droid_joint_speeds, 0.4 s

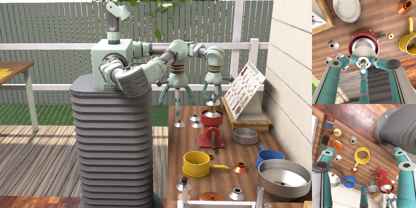R joints 111 71 -90 131 -116 125 107, 338 -332 351, 0 0 -100, 0 100 0, 142, tips 0 -82 147, 71 41 147, -71 41 147. L joints 90 9 -85 78 -130 116 -48, 538 -4 261, 0 0 -100, 20 -98 0, 28, tips 0 21 146, 20 -12 147, -20 -11 147. Torso joints 374. Base. Camera 301 -1629 861, -4 93 -36, 100 4 -1

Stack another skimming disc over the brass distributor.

[-0.02, 0.00, 0.00, 0.01, -0.01, -0.02, 0.01, 0.00, 0.000, 0.000, 0.000, 0.000, 0.000, 0.000, 0.000, 0.000, 0.000, -0.24, -0.01, 0.00, -0.02, -0.15, -0.13, 0.04, 0.90, 0.000, 0.000, 0.000, 0.000, 0.000, 0.000, 0.000, 0.000, 0.000, 0.008, 0.000, 0.000, 0.000]
